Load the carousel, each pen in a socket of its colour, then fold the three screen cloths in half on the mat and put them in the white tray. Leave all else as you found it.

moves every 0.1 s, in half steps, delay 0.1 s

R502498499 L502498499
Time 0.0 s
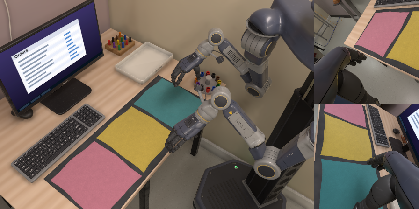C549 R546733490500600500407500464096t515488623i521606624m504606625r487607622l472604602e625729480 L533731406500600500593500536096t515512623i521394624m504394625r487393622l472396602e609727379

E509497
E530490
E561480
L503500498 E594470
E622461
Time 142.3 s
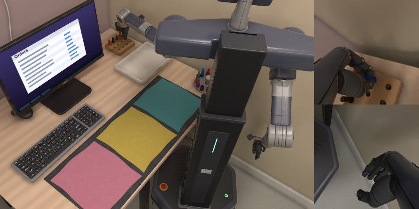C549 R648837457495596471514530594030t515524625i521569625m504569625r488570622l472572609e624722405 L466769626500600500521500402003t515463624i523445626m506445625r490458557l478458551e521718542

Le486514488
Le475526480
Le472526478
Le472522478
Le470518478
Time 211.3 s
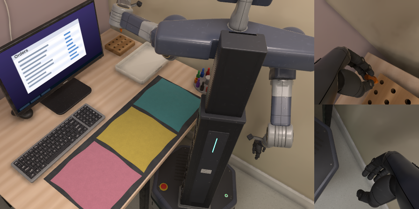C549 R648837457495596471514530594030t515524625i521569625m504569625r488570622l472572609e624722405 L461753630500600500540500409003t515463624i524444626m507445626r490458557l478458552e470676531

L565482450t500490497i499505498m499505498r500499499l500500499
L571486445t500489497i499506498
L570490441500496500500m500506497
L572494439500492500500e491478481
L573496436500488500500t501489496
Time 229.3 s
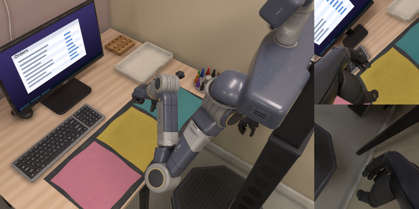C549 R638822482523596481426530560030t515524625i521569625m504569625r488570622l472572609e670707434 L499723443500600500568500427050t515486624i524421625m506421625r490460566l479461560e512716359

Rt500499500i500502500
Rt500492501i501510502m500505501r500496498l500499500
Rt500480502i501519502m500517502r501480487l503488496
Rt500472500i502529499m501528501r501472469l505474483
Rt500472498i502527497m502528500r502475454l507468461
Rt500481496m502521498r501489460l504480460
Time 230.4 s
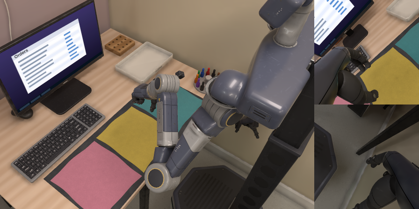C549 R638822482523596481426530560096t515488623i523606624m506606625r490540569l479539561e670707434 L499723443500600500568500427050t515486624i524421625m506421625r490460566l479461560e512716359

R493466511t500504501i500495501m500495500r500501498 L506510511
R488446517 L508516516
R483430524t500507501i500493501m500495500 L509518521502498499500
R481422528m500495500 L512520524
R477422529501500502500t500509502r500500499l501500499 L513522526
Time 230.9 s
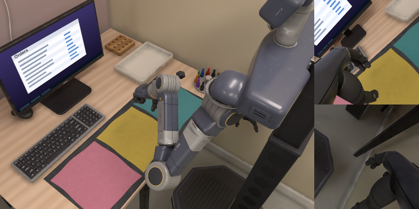C549 R635811485523596481426529560092t515493624i523600625m506601625r490540567l478539560e669704429 L500726447500600500569500427050t515486624i524421625m506421625r490460566l479461560e513717362

R477424529t500502500i500499500l501500500 L512522524500498500500
R474424529503500503500t500504500i500496500m500495500 L512522524502498499500
R473424530504500505500t500501499m500495500 L511522527
R473424530504500505500t500503500i500496500m500495500e496500495 L510522525
R470426530502500506500t500503500i500496500m500496500 L512522524502498499500
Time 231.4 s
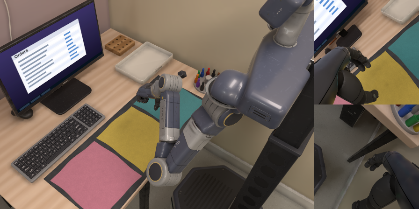C549 R627787495520597484425526561077t515501625i523593626m506593625r490540566l479539560e668701425 L503733454501600501569500428050t515486624i524421625m506421625r490460566l479461560e514721367

R468426531504500505500t500508500m500496500l500500499 L512522524
R468426531505500506500t500501500i500499500m500498500l499500500 L512522524
R468426531505500506500t500503500i501496500m500496500l500500501 L512522524
R467428529504500505500t500502500l500500501 L513520526503498500500
R463432530504500505500i500496500m500496500l501500500 L512522524e501504514
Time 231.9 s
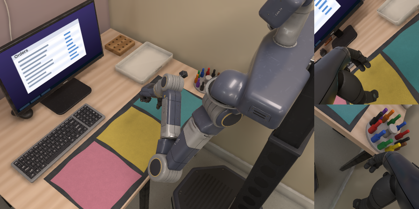C549 R619769502516598488424520562069t515505625i523590626m506589625r490540566l478539560e668703427 L506739461502600501570500429050t515486624i524421625m506421625r490460566l479461560e515723371

R457438530503500507500t500503500i500497500m500497500 L512522524e499502514
R452446529505500509500t500508500i499496500m500495500r500500499l500500499 L510520525502498499500
R445452527506500508500t500501500i500499500m500498500r500500501 L512522524
R438460525505500506500t500501500i500499500m500499500r500500501 L512522524
R431468526505500506500t500509499i500494499m500494499r500500499l500500499 L512522524
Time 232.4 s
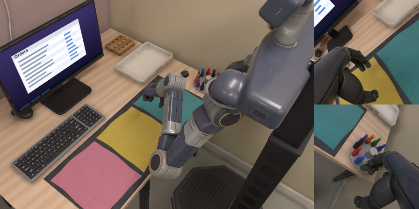C549 R604751512509599493423511563057t515511625i523584626m506583625r490540566l478539559e661718440 L509746468503600503571500430050t515486624i524421625m506421625r490460566l479461560e516724376

R425472525506498508500t500501500i500498500m500498500r500499500l501500500 L510522522502498499500
R424478521506498508500t500505500i500497500m500496500r500500499 L510522522
R421484518506498508500t500498500m500500501r500500501 L511524520
R420490513503498507500 L511524517
R421498510502496506500t500499500i500499500 L510524515502498499500
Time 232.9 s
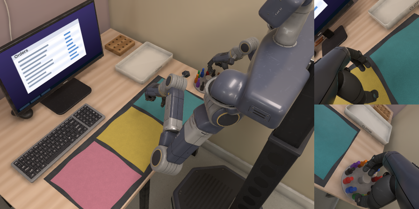C549 R583745518502600498422503562050t515515624i524580625m506579625r490540566l479539559e647731455 L512753475504600503572500430050t515486624i524421625m506421625r490460566l479461560e518726381

R421506508502494506500 L507526515
R420512503499492506500 L507528515e501500507
R422520499498492504500 L507526515
R426528498498492504500 L509526514
R433536497497492503500 L509528514
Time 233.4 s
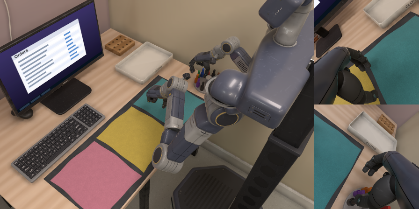C549 R560749519498600497418500557050t515514625i524579626m506579626r490540566l479539559e633735463 L514760479504600504572500431050t515486624i524421625m506421625r490460566l479461560e519727383

R442544498498494501500 L507528512
R453552499500496503500 L504530505503498500500
R463560499500496503500 L503532500
R477568500 L502532499500500500500
R488564502 L502528499
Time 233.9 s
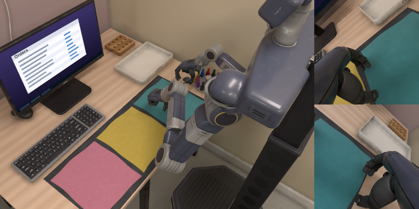C549 R546764519497600495415501553050t515514625i524579626m506579626r490540566l479539559e629736465 L515769482504600505573500432050t515486624i524421625m506420625r490460566l479461560e522728383

R496546501 L503518500e497500500
R498526501 L502510499
R502512499
R502502499
hold
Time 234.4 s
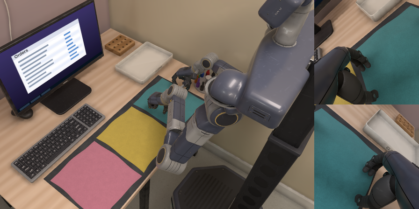C549 R545773520497600495415500553050t515514625i524579626m506579626r490540566l479539559e631736464 L515773482504600504573500431050t515486624i524421625m506420625r490460566l479461560e522728383

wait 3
R502498499 L500498500
hold
hold
R502502499 L500502497
R502504499 L500504497
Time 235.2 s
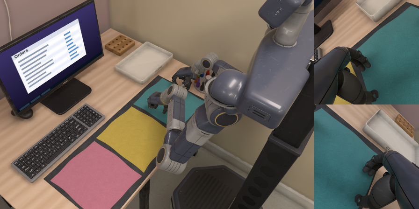C549 R545773520497600495415500553050t515514625i524579626m506579626r490540566l479539559e631736464 L515773482504600504573500431050t515486624i524421625m506420625r490460566l479461560e522728383

R502510499 L502510499
R500514497 L502514499
R500516497 L502516499
R500516500 L502516499
R500516500 L502516499
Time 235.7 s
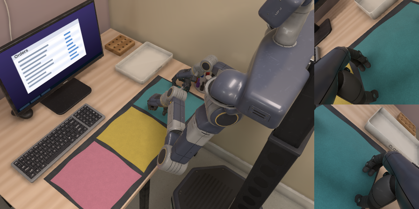C549 R545777520497600495415500553050t515514625i524579626m506579626r490540566l479539559e631735464 L515777482504600504573500431050t515486624i524421625m506420625r490460566l479461560e523729382

R502514499 L502516499
R500510497 L502510499
R500506497 L502506499
Rm500501500
hold
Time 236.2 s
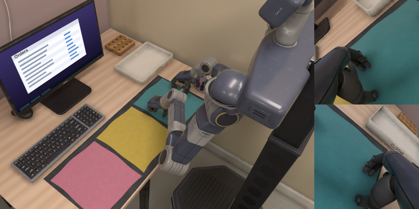C549 R545779520496600495415499553050t515514625i524579626m506579625r490540566l479539559e632735464 L515779482504600505573500431050t515486624i524421625m506421625r490460566l479461560e524729382

Rm501501500
hold
Lt500499500
Rt500508499i500496500m500497500r500500499 L502502499500500500500t500491499i499504500m500503500r500500499l500500499
Rt501516498i500492499m500493499r500500497l500500498 L502502499501500502500t501484498i499507500m500507499r500500497l500500497
Rt501522496i499490498m500490498 Lt501478496i499510499m500510498l501500497
Rt501518496i499490498m500489498r500500497l501500497 Lt501481496i500509499m500510498r500500497
Rt500509498i500494499m500492499r500500497 L502502499t501489498i500507499m500507499r500500497l501499497
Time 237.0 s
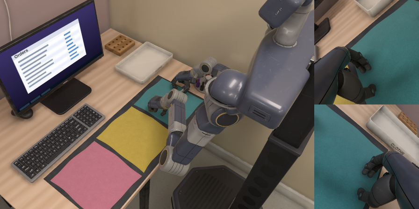C549 R545779520497600495415500553022t516533621i523569624m506571623r490540563l479539557e632735464 L515779482503600505573501431021t516467621i523431625m506430623r490460563l479461557e525729382

Rt500500501i500498501r500500497l501501497 Lt500500501
Rt499496502m500499501l500500499 Lt500504502i500501500m500501501l500500499
Rt499491502i500503501m500501501r500500501l500500501 Lt499509502i500498500m500498501r500500502l501500502
Rt499488502i501506501m500504502r500501504l500500504 Lt499512502i500495501m500495502l500500503
Rt499488502i501506501m500505502r500500504 Lt499513502i501494501m500494502l500500503
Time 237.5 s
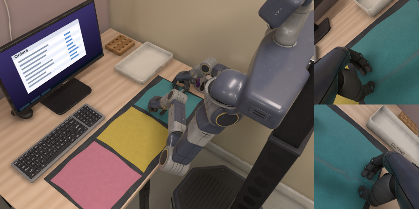C549 R545779520497600495415500553023t515530623i523568625m506569624r490540562l479539556e632735464 L515779482503600505573501431021t516468622i523432624m506432624r491460562l480461556e525730382

Ri501505501r500501503l500500503 Lt499512502m500494502r500500502
Rt500493501m500505501r500500502 Lt500511501m500494501r500500502l500500502
Rt500494501i500503500m500506502 Lt500510501m500495501
Rt500494501m500506502 Lr500500502l500500501
Rt500494501m500506502 Lt500507501m500496501
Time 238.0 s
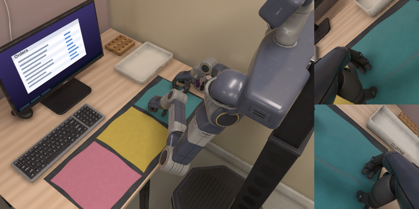C549 R545779520497600495415500553035t515522624i524574626m506571625r490540566l479539559e632735464 L515779482503600505573501431037t515479624i524427625m506427625r491460565l479460559e525729382

Ri500499500 Lt500507501
Rt500503500m500501501 Lt500498500i499502500m500500501
Rt501510498i500495499m500497499r500500498l500500499 Lt501489498i499506499m500505499r499500498l500500498
Rt501515497i499493499m500494499r500500497l500500497 Lt501481496i499509498m500508498r500500497
Rt501514497l501500497 Lt501480495i499509498m500510497l501500497
Rt500506499r500500497 Lt501489497r500500497
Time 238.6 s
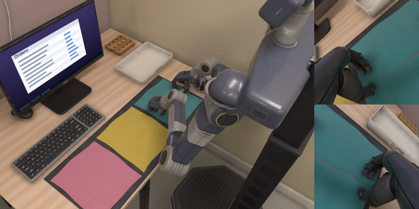C549 R545779520497600495415500553021t516533622i523568625m506569624r491540564l479539557e632735464 L515779482503600505573501431015t516464621i523435624m506433623r490460564l479461557e525730382

Rt500500501i500499500r500500497l501501498 Lt499514503i501493502m500495502r500500502l500500502
Rt499496501i501501500m500498500l500500498 Li501492502m500492503l500500502
Rl500500498 Lt499513504m500493504r500500502
Rt500496501m500499501l501500500 Lt499506502i501497501m500495503r500500501l500500501
Rt500495502i500499501m500499501r499500505l500500505 L500502500t500501501i500502500m500500501
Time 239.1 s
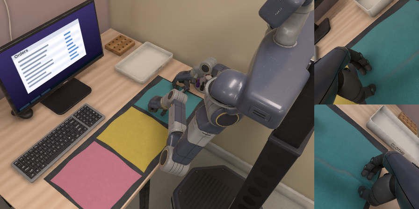C549 R545779520497600495415500553022t515531623i524568625m506568624r491540561l479539555e632735464 L515779482503600505573501431028t515473624i524429625m506431625r490460565l479461558e525730382

Rt500501500i500500501 Lt500493499i500504499m500502499r500499500
Rt500507498i499497499m500497499r500501501l500500501 Lt501486497i499508498m500506498r500500497l500500498
R500504497t500509498i499496499m500496499r500500497l500500497 Lt501485496i499507498m500506498
Rt500504499i500498499m500497499r500500497l501500497 L500502500t501488497i499504499r500500497l501500497
Rt501506499i500497500m500495499r500500497l500500498 Lt501491497i500504499m500505499r500500497l501499498
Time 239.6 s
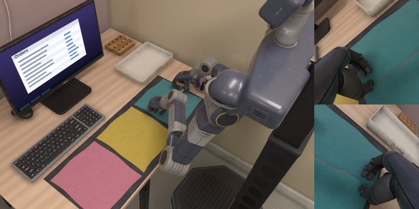C549 R544779520497600495415500553014t515537622i523565624m506566624r490540562l479539556e632735464 L515779482503600505573501431008t516460621i523437624m506437623r491460563l479461557e525729382

Rt501510497i500495499m500493498r500500497l500501498 Lt500496499i500503500m500504499r500500497l501499498
Rt501512496i499494499m500492498 Lt499511504i501497502m500499502r500500504l500501504
Rt501510497i499495499m499493498r500501497l501501498 Lt499509504l500501504
Ri500496499m499494499l500501498 Lt500501501i500500501m500501501r499499502l500500501
R502500499t501507498r500501498l500501498 L500500500t500503501i500499500m500498501r499499501l500500501
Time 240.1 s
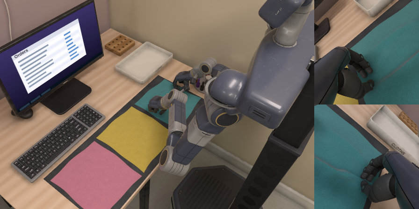C549 R545779519497600495415500553002t516544621i523560624m506561623r490541558l479541553e632735464 L515779482503600505573501431011t516464623i523436625m506439624r490460565l479461559e525730382

Rt501508497i500495498m500494498r500501498l500501498 Lt500495499i500504499m500502500r500500499l500500499
Rt501507497i499496499m500494498 Lt501490496i499506498m500505498r500500497l500500498
Rr499501499 Lt501487495i499507498m500506498r500500497
Rt501508497i499495499m500494498r499501499 L503500500t501488495i499506498m500506497r500500497l501499497
Rt501509497m500494498 Lr500500497l501499498
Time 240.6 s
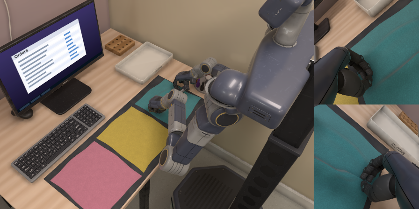C549 R545779519497600495415500553001t516544621i523559624m506560624r490542556l478542551e632735464 L515779482503600505573501431000t516453620i523443623m506444623r490460562l479460556e525729382

Rm500494498r500501499 Lt499513505i501497502m500496503r500500504l500501504
Ri499494499m500493498 Lt499509503i501497501m500497502l500501504
Rt501510496 Lt500500501i500501500m500502501r500499502l500500501
Lt499504502i500501501m500500502r500500502l500500501
Rt501511496i500493498m499493497 Lt500501501i500499501m500499501r500500501
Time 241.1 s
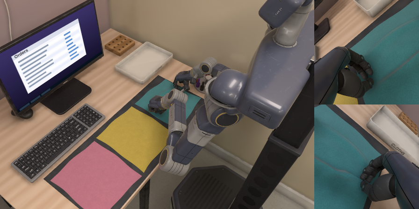C549 R545779519497600495415500553000t516544622i523559624m507559624r490543556l478542551e632735464 L515779482503600505573501431000t516458622i523442624m506444624r490459564l479460558e525730382

R502502499 Lt500494498i500503499m500502499r500500499l500500499
Rm499493497 Lt502485494i499507497m500506497r500500497
Rt501512495m499492497 Lt501489496i499506498m500505498l501499497
Lt500496499i500502500m500502499r500500497l501499498
Rm500492497 Lt499507503i501498502m500500502r500500503l500501503
Lt499504503i501501501m500501502
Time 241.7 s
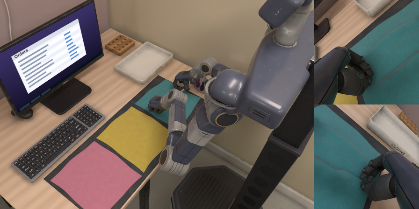C549 R545779519497600495415500553000t516544622i524558625m506559624r490543556l478542551e632735464 L515779482503600505573501431000t516454621i523444624m507446623r490460562l479460556e525730382

Li500502501m500502502l500501503
Lt500499501i500504500m500504501
Lt500497500i500505500m500504500
Lt500496500i500505500m500505500
Lt500495500i500505500m500505500
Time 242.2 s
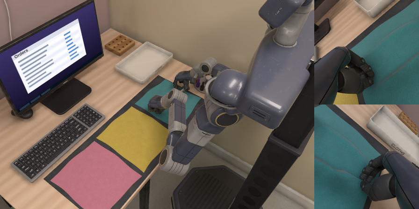C549 R545779519497600495415500553000t516544622i524558625m506559624r490543556l478542551e632735464 L515779482503600505573501431000t515458625i524447626m507449626r490460566l479461559e525729382

Li499505499m500502499
Lt500490497i498506498m499506497r500500499l500500499
Lt501480493i497511496m498511495r500500497l501500497
Lt502476490i496513495m498514494
R502500499 L503498497r500500497
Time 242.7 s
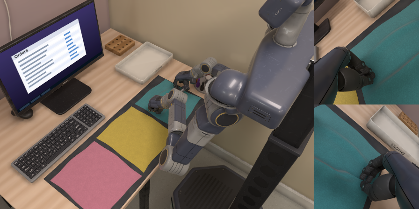C549 R545779519497600495415500553000t516544622i524558625m506559624r490543556l478542551e632735464 L515779482503600505573502431000t515456625i524450626m506450626r490460565l479461558e525729382

R500498497 L503490497t502477491r500500497l501500497
R500494497 L502482499r500500497
R502488499 L502478499t502478491l500500498
R500486500i498493497 L502480499t501486495i497506498m500505496r499500500l500500501e488494502
R500484500t501513495 L502482499t500494497i498503499m501501498r500500502
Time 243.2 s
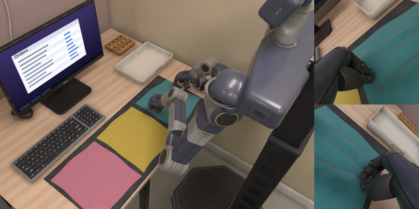C549 R545778519497600495415500553000t516544622i524559625m506557624r490543556l478542551e632735464 L515776482503600505573501431000t515455625i525451625m505453626r491460560l480461554e524729382

R500484500 L499486498t500507499i499491500m501488501l500499504
R500484500 L500488500t500501499i500495500m500498499r500499504
R502484499m499493497 L502492499t499509500i500492501m500491500l500500503
R502486499 L502494499t500504500i500497500m500498499r500500502
R502488499i499491497 Lt500512500i499490500m500489500r500500502
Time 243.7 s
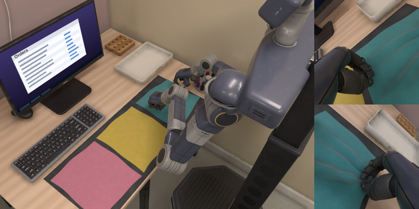C549 R545773519497600495415500553000t516544622i523559625m506557624r490543556l478542551e631735464 L515772482503600505573501431002t515461625i524444626m506445625r490460565l479461559e523728383

R500490500 L502498499t500517500i499486500m500483500l500500501
Lt500524500i499481500m500476500
R502498499 Lt500521500i500480500m500480500
Li500485500
Lm500495500
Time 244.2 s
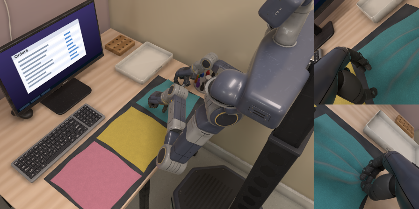C549 R545772519497600495415500553000t515544622i524558624m506557624r490543556l478542551e631735464 L515772482503600505573501431052t515487625i523421626m506419625r490460566l479461560e522728383

hold
Lt500501500
L502500499i500500499
L503502500
L506506501
L507510502
